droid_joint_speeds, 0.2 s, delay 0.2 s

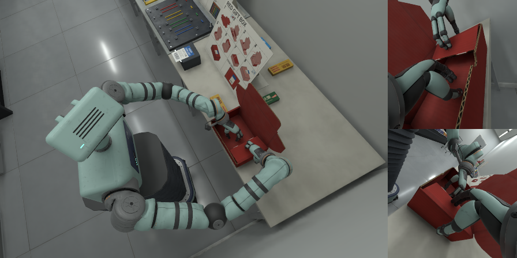R joints 65 32 -25 60 127 -113 -35, 576 -133 921, -1 12 -99, -16 98 12, 67, tips 13 0 105, 18 79 105, 4 79 105. L joints 51 25 -39 94 66 -71 41, 535 -16 867, -4 -27 -96, -79 60 -14, 25, tips 13 -21 104, 18 -59 105, 4 -59 105. Torso joints 229. Base. Camera 350 -337 1859, 1 40 -92, 95 -29 -11

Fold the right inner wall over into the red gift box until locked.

[-0.23, 0.01, 0.08, 0.44, -0.43, 0.34, -0.13, 0.33, 0.000, 0.009, 0.000, 0.000, -0.014, 0.000, 0.000, -0.013, 0.000, 0.00, 0.00, 0.00, 0.00, 0.00, 0.00, 0.00, 0.58, 0.000, 0.000, 0.000, 0.000, 0.000, 0.000, 0.000, 0.000, 0.000, 0.000, 0.000, 0.000, 0.00]
